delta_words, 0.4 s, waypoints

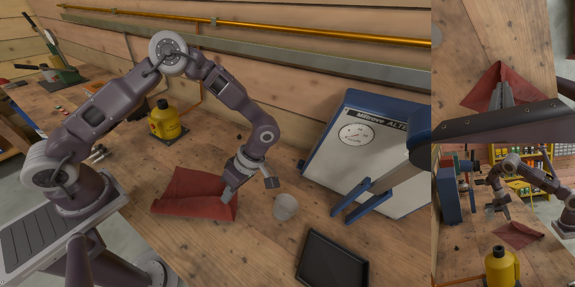R 33 465 247, -29 95 -10, -67 -28 -69, 2. Camera 531, 0 69 73, 100 0 0

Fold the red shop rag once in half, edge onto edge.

R right 18 down 14 away 30 tipnear 6 cw 16 tipleft 3 open 1
